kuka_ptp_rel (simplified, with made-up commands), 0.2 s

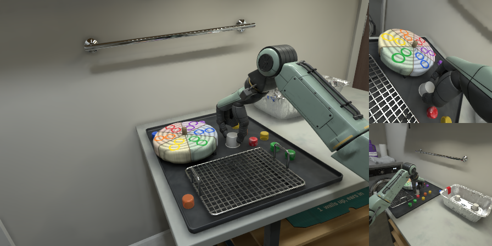R joints -31 12 112 6 -88 -7, 527 314 37, 0 0 -100, 77 64 0, 20, tips 19 28 149, 20 81 150, 8 52 89, -13 48 79. Torso joints 582. Camera -122 405 386, 91 7 -41, 3 -99 -10

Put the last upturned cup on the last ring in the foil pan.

GRIP(4.0)
SET_thumb({thumb_x 0.0, thumb_y 1.3, thumb_z -0.5})
SET_index({index_x 0.0, index_y -1.3, index_z -0.5})
SET_middle({middle_x 0.0, middle_y 0.0, middle_z -1.5})
SET_ring({ring_x 0.0, ring_y 0.0, ring_z -1.5})
